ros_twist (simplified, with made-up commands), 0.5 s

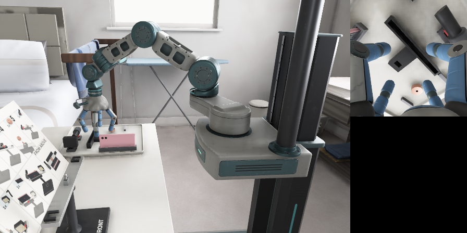R 572 -304 63, 0 0 -100, 7 -100 0, 90, tips 0 -55 158, 54 0 157, 0 54 157, -55 0 157. Base. Camera 324 803 533, -9 -93 -35, -100 9 2

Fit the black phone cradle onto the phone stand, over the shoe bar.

twist: {linear: {x: -0.004, y: 0.014, z: -0.054}, angular: {x: 0.00, y: 0.00, z: -0.09}}
gripper: {position: 0.091}
thumb: {thumb_x: 0.000, thumb_y: 0.000, thumb_z: 0.000}
index: {index_x: 0.000, index_y: 0.000, index_z: 0.000}
middle: {middle_x: 0.000, middle_y: 0.000, middle_z: 0.000}
ring: {ring_x: 0.000, ring_y: 0.000, ring_z: 0.000}
cmd_vel: {linear: {x: 0.000, y: 0.000}, angular: {z: 0.000}}
